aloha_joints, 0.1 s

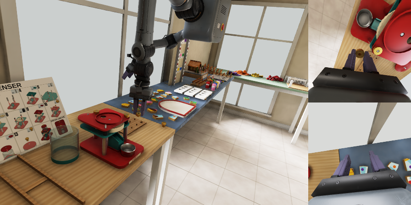R joints 53 -1 -86 74 -60 -67 -38, 486 95 198, 55 -3 -84, 1 -100 4, 57. L joints -12 108 -76 118 -2 -11 20, 71 540 182, 0 0 -100, 97 25 0, 26. Torso joints 767. Base. Camera -370 1253 550, 43 -83 -35, -86 -50 12
[-0.201, 1.881, -1.320, 2.064, -0.038, -0.189, 0.340, 0.27, 0.926, -0.025, -1.503, 1.289, -1.055, -1.175, -0.666, 0.61, 0.767, 0.000, 0.000, 0.000]

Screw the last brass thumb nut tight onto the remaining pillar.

[-0.172, 1.917, -1.317, 1.953, -0.067, -0.041, 0.503, 0.15, 0.925, -0.026, -1.502, 1.288, -1.056, -1.176, -0.666, 0.61, 0.767, 0.000, 0.000, 0.000]
